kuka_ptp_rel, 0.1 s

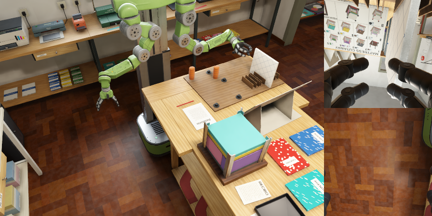R joints 80 -67 92 58 154 89 -17, 128 -473 806, 3 -13 -99, 0 99 -13, 126, tips 18 -74 147, 18 74 147, -18 74 147, -18 -74 147. L joints 94 -11 47 63 123 -116 -126, 302 601 1037, 99 1 -10, -2 99 -13, 24, tips 19 20 147, 18 -20 147, -18 -19 146, -18 20 146. Torso joints 745. Base. Camera 1530 -565 2070, -67 25 -70, 40 92 -6

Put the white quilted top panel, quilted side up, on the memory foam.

R: PTP_REL {A1 0.00, A2 -0.01, A3 0.07, A4 -0.01, A5 -0.03, A6 0.08, A7 -0.03}
L: PTP_REL {A1 0.71, A2 2.26, A3 -1.63, A4 -2.54, A5 1.72, A6 -0.07, A7 -3.66}
L: GRIP(24.0)
